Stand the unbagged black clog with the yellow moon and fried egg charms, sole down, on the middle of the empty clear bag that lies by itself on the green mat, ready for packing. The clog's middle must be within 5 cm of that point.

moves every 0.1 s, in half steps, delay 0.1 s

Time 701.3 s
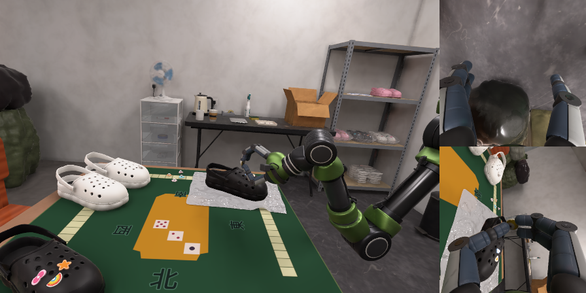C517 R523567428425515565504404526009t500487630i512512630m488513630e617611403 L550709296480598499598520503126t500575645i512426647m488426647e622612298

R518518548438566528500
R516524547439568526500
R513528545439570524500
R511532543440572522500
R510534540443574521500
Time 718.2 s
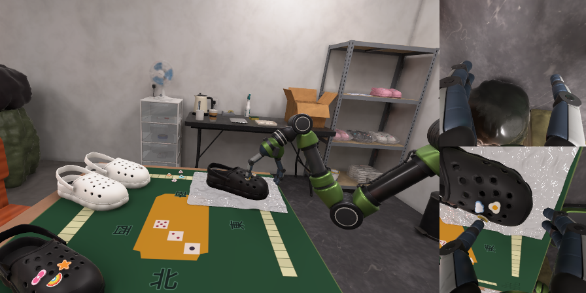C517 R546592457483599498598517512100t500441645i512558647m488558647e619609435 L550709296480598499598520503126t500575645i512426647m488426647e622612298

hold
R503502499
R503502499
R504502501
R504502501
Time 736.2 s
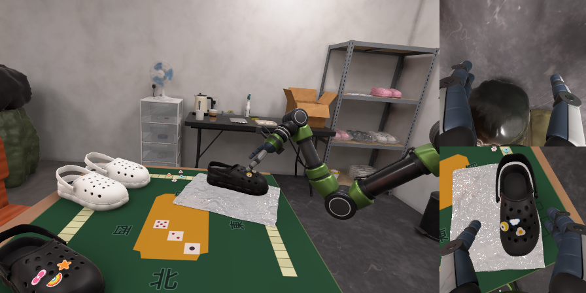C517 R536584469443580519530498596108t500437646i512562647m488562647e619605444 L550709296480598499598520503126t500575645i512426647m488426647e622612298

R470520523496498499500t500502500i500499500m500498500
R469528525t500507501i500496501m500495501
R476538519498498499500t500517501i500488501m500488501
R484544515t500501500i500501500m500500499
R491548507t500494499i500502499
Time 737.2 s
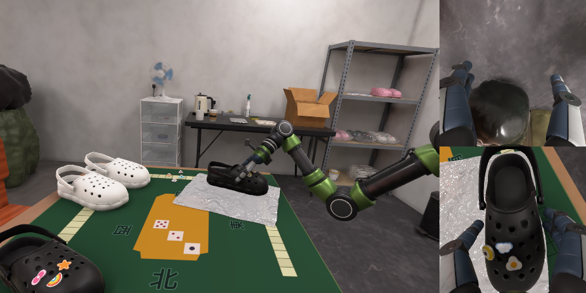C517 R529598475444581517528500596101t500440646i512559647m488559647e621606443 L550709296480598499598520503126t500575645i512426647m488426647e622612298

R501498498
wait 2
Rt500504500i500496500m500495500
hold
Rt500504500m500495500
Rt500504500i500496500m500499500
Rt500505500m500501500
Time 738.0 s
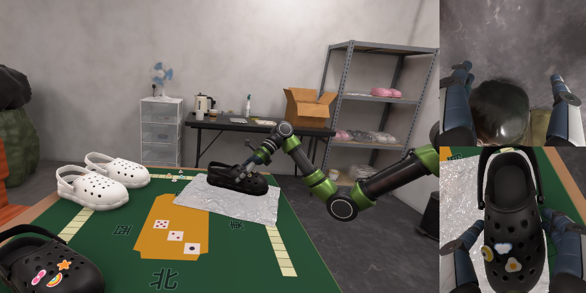C517 R529599475443581517528500596094t500444646i512555647m488555647e621607443 L550709296480598499598520503126t500575645i512426647m488426647e622612298

Rt500499500i500496500
Ri500496500
Rt500498500i500496500
Ri500501500
Rt500511500i500493500m500491501
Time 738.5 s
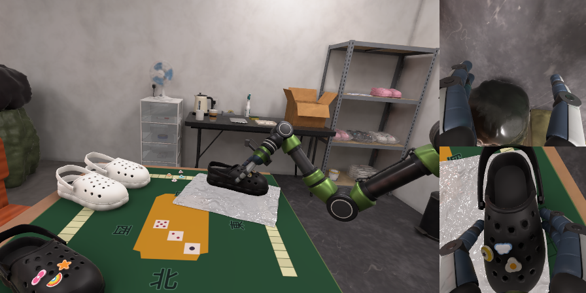C517 R529599475443581517528500596093t500444646i512551647m488556647e621607443 L550708296480598499598520503126t500575645i512426647m488426647e622612298

Rt500524499i500484499m500481500
Rt500534496i500474498m500474499
Rm500474499
Rt500534495i500472497m500471498
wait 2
R503496499
R503492499
R503486499
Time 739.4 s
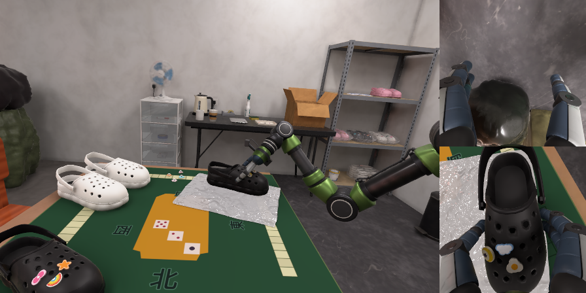C517 R529599475444581517528500596086t500449645i512550647m488554647e621607443 L550709296480598499598520503126t500575645i512426647m488426647e622612298

R503476499
R503470499
R501464498
R501468498
R501474498
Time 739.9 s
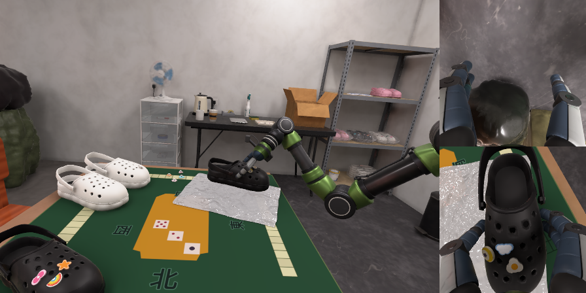C517 R529594475443581517528500596086t500449645i512550647m488554647e619605444 L550709296480598499598520503126t500575645i512426647m488426647e622612298

R503484499
R503490499
hold
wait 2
R501496492
R500496483
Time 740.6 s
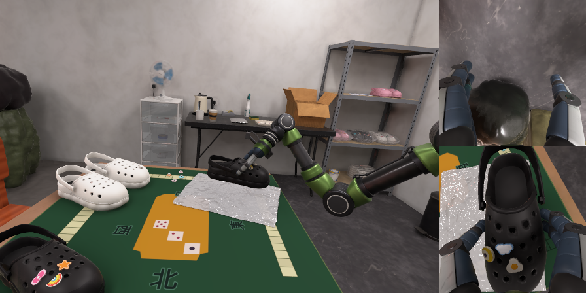C517 R529591475444581517528500596086t500449645i512550647m488554647e618603445 L550709296480598499598520503126t500575645i512426647m488426647e622612298

R498494467
R497492452
R494490431500498500500
R493490416
R491490405500496500500
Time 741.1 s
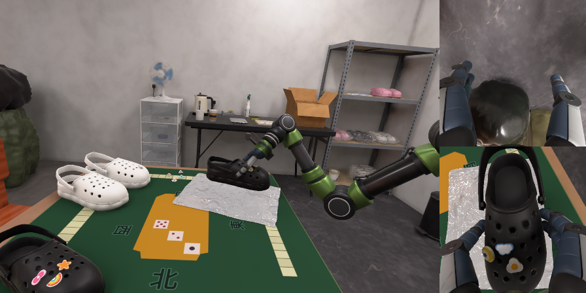C517 R528591468444581517528500596086t500449645i512550647m488554647e617605442 L550709296480598499598520503126t500575645i512426647m488426647e622612298

R492490398
R491492396500496500500
R491492394500496500500
R491492396500494500500
R491492396
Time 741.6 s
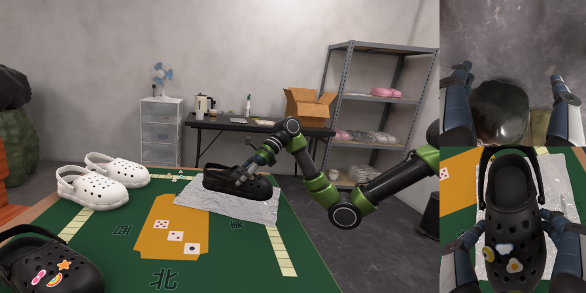C517 R525589446443581516526499597086t500449645i512550647m488554647e615607431 L550709296480598499598520503126t500575645i512426647m488426647e622612298

R491494396499494502500
R491496396
R492500396500496500500
R492500396500496500500
R491502396
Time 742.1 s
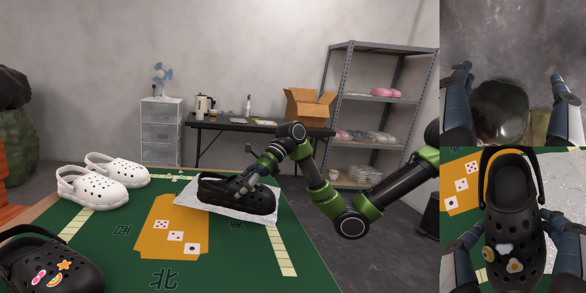C517 R522589422443581514523500597086t500449645i512550647m488554647e614608421 L550709296480598499598520503126t500575645i512426647m488426647e622612298

R492504398
R491508407
R493512418
R495518434
R498522448
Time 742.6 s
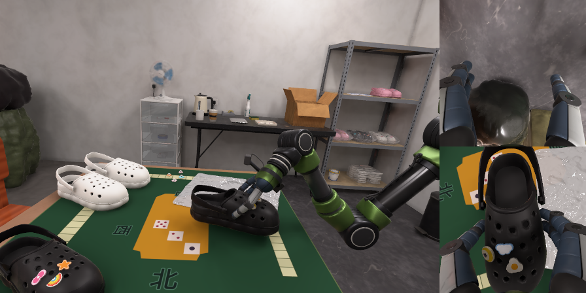C517 R519591399443581513521499598086t500449645i512550647m488554647e614609409 L550709296480598499598520503126t500575645i512426647m488426647e622612298

R499524463
R499524476
R501522487
R501520492
R501514496
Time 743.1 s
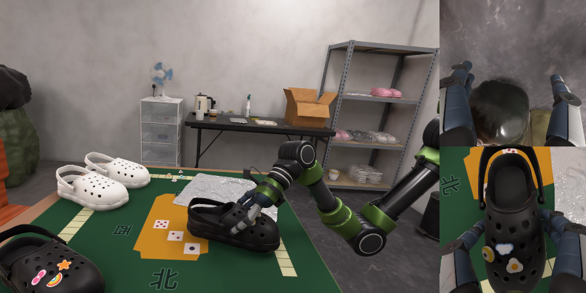C517 R518596393443581513521500598086t500449645i512550647m488554647e616611406 L550709296480598499598520503126t500575645i512426647m488426647e622612298

R503510499
R502506501
hold
hold
hold
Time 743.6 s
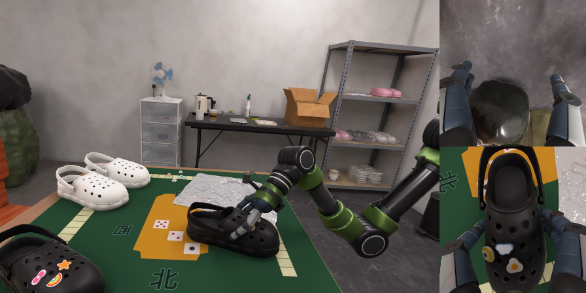C517 R518599392443581513521500598086t500449645i512550647m488554647e618612406 L550709296480598499598520503126t500575645i512426647m488426647e622612298

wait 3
R502498501
hold
hold
R502500501t500517500i500485500m500485501
Rt500501500i500500501m500500501
R502500501t500499500i500502500m500502500
Rt500498500i500502500m500502500
Rt500497500i500503500m500503500
R502498501t500492500i500507500m500507500
R502492501m500505500
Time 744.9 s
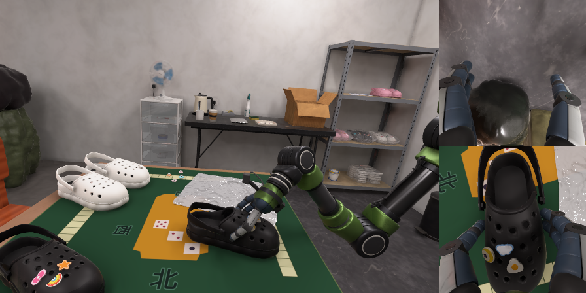C517 R518599392442581513521500598093t500445645i512553647m488557647e618612406 L550709296480598499598520503126t500575645i512426647m488426647e622612298

R502484501t500495500m500501499
R502470501t500499501m500498500
R502458501m500498500
R504446500499500497500t500501500
R506440500498500493500
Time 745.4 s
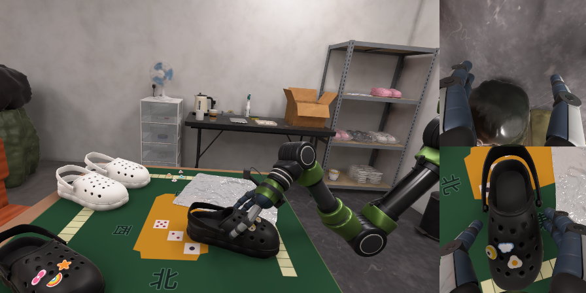C517 R518595392442581513521500598104t500439646i512559647m488560647e616610406 L550709296480598499598520503126t500575645i512426647m488426647e622612298

R510440502497500486500
R516448504495500479500
R528462506495500474500
R540478509495500473500
R543498510496500477500
